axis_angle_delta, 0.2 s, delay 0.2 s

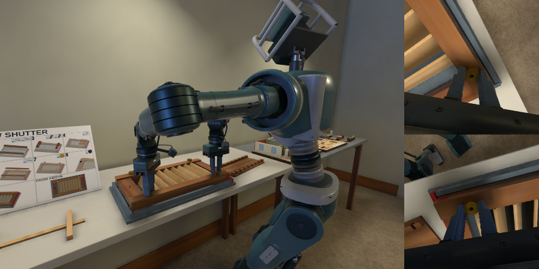R 286 120 79, 0 0 -100, 33 94 0, 22. L 373 407 78, 0 0 -100, -48 88 0, 22. Base. Camera -134 777 388, 59 -78 -19, -80 -60 0

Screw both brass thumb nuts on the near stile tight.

right position: 0.0 0.1 0.0; rotation: 0.00 0.00 -1.00 49.9; gripper: 0.0
left position: 0.0 0.0 0.0; rotation: 0.00 0.00 -1.00 51.4; gripper: 0.0
